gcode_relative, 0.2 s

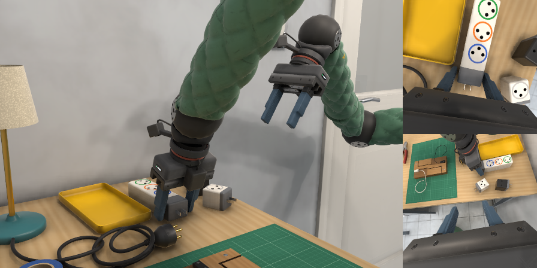R 553 322 179, 5 59 -81, 100 -8 0, 56. L 642 530 18, 34 -4 -94, -12 -99 0, 58. Camera 102 1001 322, 69 -69 -21, -71 -71 1

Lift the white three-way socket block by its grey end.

T1 G91 G1 X-0.1 Y0.1 Z0.0
T2 G91 G1 X0.8 Y0.3 Z0.1 A-0.1 B0.1 C0.0 S18.0
